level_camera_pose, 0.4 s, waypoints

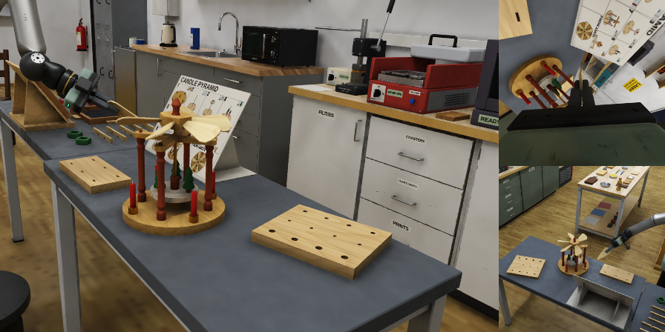R -352 265 1261, 88 47 11, 27 -68 68, 3. Base. Camera 494, 2 31 95, 100 -5 0
R412566565588547511527432568003 B500500500

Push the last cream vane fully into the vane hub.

R422563556594525478533422553000
